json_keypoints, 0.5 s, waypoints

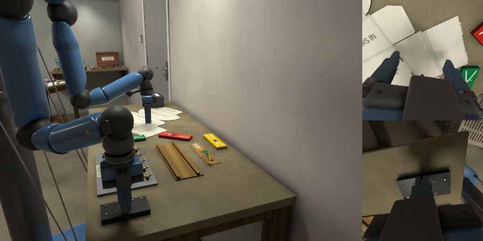R 340 -395 41, 0 0 -100, -98 -20 0, 3. L 400 286 57, 0 0 -100, 0 -100 0, 94. Base. Camera 420 -941 441, 11 94 -31, 99 -13 -2
{"right": {"points": [340.4, -395.7, 161.3, 351.7, -393.0, 41.3, 329.1, -397.7, 41.3]}, "left": {"points": [399.7, 286.4, 177.2, 399.6, 229.5, 57.2, 399.6, 343.5, 57.3]}, "base": [0.0, 0.0, 0.000]}

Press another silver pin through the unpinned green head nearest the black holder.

{"right": {"points": [311.4, -252.3, 178.2, 321.2, -249.9, 58.2, 301.5, -254.0, 58.2]}, "left": {"points": [399.7, 286.5, 177.2, 399.6, 229.5, 57.2, 399.7, 343.5, 57.2]}}
